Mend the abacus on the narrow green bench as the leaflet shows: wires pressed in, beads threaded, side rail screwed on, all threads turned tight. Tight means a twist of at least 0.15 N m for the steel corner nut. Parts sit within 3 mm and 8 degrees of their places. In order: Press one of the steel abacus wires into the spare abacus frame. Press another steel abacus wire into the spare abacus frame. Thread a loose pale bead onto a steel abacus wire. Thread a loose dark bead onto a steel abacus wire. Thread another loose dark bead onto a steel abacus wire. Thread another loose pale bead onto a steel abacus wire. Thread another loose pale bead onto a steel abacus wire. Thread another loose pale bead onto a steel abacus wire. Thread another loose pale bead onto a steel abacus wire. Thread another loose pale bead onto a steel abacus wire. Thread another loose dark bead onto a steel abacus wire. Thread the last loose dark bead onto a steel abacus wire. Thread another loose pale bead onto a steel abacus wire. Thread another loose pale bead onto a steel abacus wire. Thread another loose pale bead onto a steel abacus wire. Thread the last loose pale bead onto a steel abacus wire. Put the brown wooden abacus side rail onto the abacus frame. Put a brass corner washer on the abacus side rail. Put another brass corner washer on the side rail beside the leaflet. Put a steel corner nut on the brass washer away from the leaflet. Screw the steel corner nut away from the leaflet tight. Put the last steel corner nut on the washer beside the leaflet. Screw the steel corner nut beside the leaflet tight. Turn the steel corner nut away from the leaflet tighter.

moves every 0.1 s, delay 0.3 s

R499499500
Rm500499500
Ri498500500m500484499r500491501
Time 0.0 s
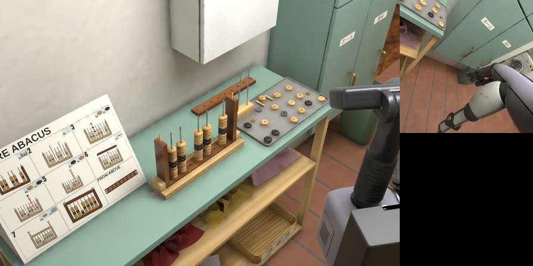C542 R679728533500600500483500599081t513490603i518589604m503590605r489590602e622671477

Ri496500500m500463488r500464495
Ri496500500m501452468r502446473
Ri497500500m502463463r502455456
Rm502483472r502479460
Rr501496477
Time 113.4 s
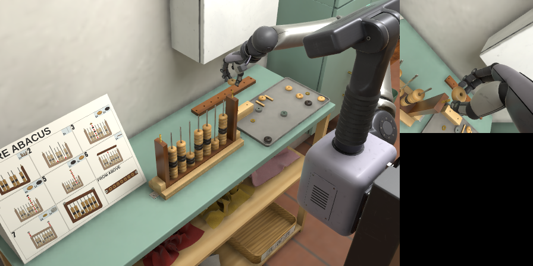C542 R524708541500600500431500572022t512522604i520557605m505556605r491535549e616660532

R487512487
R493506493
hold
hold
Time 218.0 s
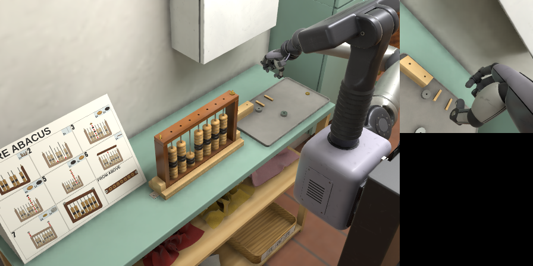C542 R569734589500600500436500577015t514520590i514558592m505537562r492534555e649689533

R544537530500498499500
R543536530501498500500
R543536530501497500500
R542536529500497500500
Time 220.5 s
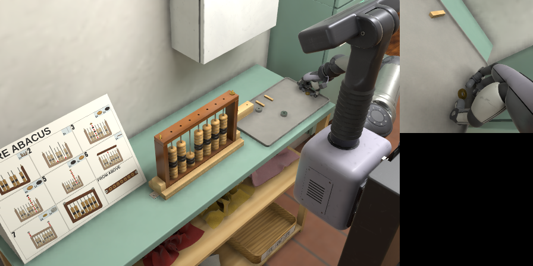C542 R607773615500600500431500572014t514521590i514558591m505537562r492534555e643694537

Rt501502500i501495500
Ri501495500
Rt500497500i500495500
Rt500499500i499500500
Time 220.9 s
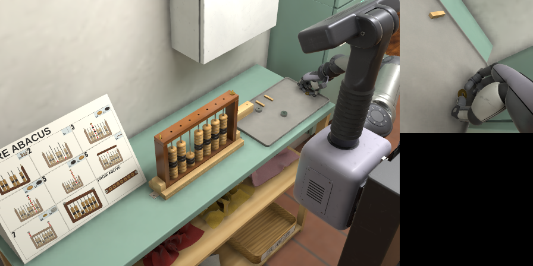C542 R606773615500600500431500572007t514525591i515552591m505537562r492534555e643694537

Rt500502499i500498499m500500499r500500499
Ri500498498m500500497r500500497
Rt500504499i500497499
R500496499m500500497
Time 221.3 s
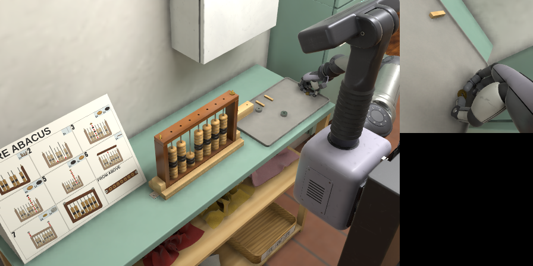C542 R606773615500600500431500572006t514525590i515550591m505537562r492534555e643694537

R500493499m500500497r500500498
R500488499i501496499r500500498
R499486499t501504498i501495498m500500497r500500498
R499484499
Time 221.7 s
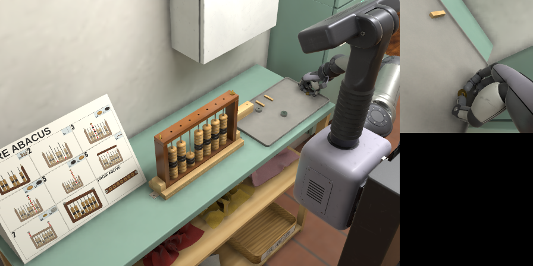C542 R607772615500600500431500572005t514525590i515550591m505537558r492534552e644694537

R499485498m500500498r500501498
R496485495
R493485490500499500500
R487484480500498500500
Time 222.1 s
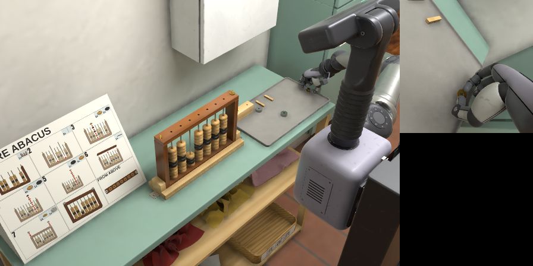C542 R607767615500600500431500572005t515525591i515549592m505537555r492534550e646693535

R480483470500497500500t500505498r499501499
R472481460500496500500e526527478
R467477454500495500500
R465475450500495500500
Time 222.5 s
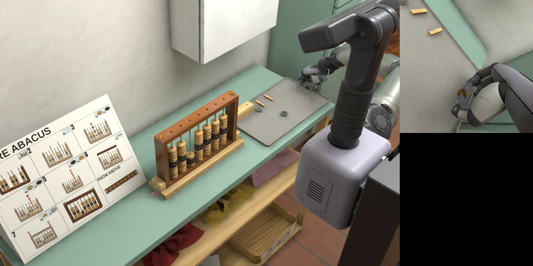C542 R603762609500600500429500570005t515525591i515549592m505537555r492535549e652697531

R464474449500495500500
R464475448500494500500
R464476448500494500500
R463476448500494500500
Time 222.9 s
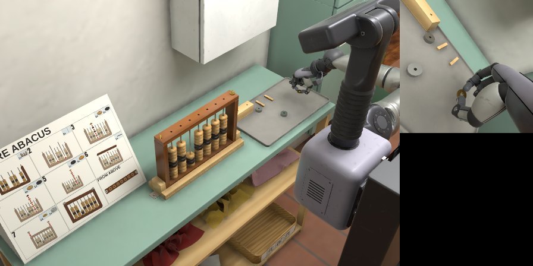C542 R590754592500600500425500566005t515525591i515549592m505537555r491536548e659705524

R463476448500495500500
R463476448499495500500
R463476448499494500500
R463476448499494500500
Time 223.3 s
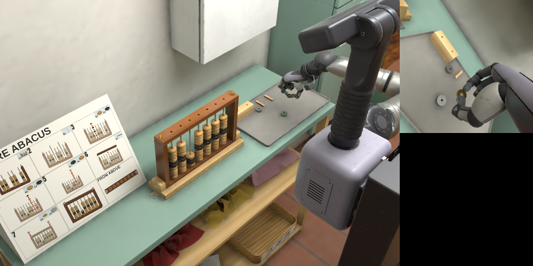C542 R577745574500600501421500561005t515525591i515549592m505537555r491536548e660706522

R463476448500494500500
R463476448500495500500
R463476448500495500500
R462477449499494500500
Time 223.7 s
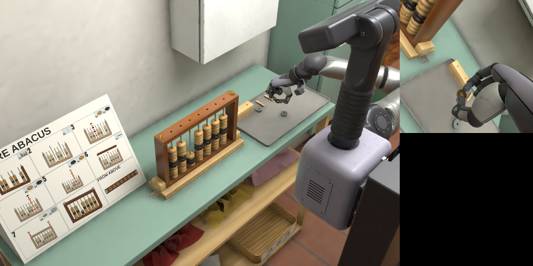C542 R564737556500600500417500555005t515525591i515549592m505537555r491536548e656700527

R461477450499494500500
R457478453499494500500
R453480455500495501500
R449483459500495501500
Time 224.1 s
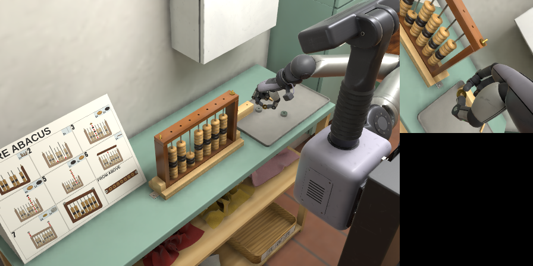C542 R551728538501600500413500550005t515525591i515549592m505537555r491536548e646685535

R446486463500495501500
R443488466499494500500
R441489468500494500500
R439489469500494500500e433479490
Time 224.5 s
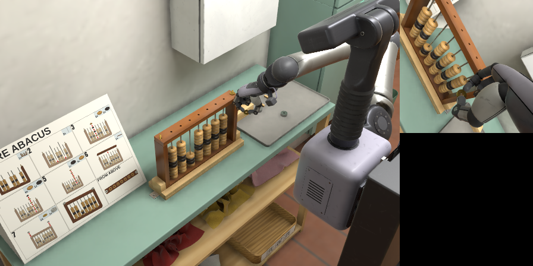C542 R530722522500600500410500544005t515525591i515549592m505537555r491536548e624666538

R439489470500495501500
R439489471500495501500
R439489472500495501500
R440490471500494501500e444500479
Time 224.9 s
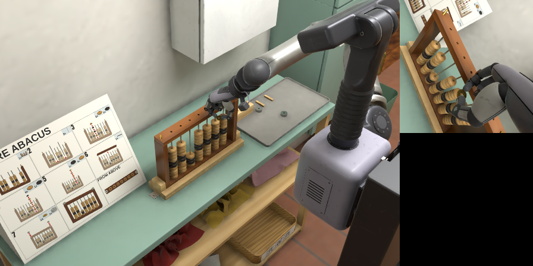C542 R512718512501600500407501538005t515525591i515549592m505537555r491536548e600657535

R441490472500494501500e447505478
R446491475500495501500e453508478
R454491479500496501500e461508478
R467493485500497501500
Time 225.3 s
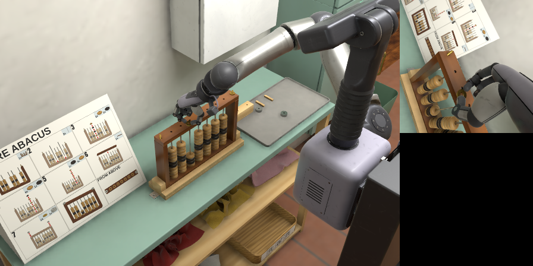C542 R488715501501600500405501531005t515525591i515549592m505537555r491536548e579656528

R478495490
hold
R496499498
hold
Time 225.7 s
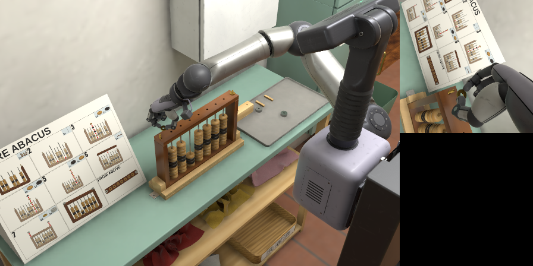C542 R476713496501600499404501528005t515525591i515549592m505537555r491536548e567658521

hold
hold
hold
R501499501
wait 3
